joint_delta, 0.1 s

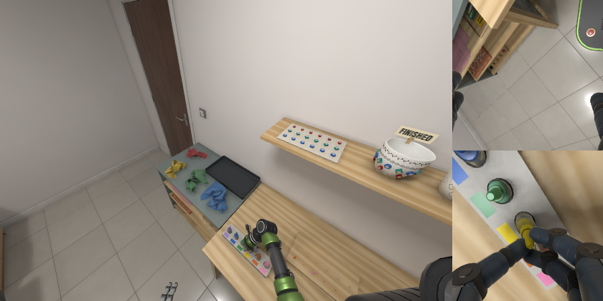R joints -3 -6 88 34 -90 73, 401 -156 879, 5 -9 -99, 28 -96 10, 0, tips 0 -6 144, 12 10 146, -12 2 144. L joints -6 -56 137 0 -92 1, 166 212 1012, 48 -5 -88, -87 8 -48, 126, tips 0 75 145, 12 -74 147, -12 -74 147. Torso joints 829. Base. Camera 115 -3 1845, 76 -3 -65, -4 -100 0

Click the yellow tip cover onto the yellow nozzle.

R502504479500512490500t500508497i500488496m500496499 L499501500500499501500
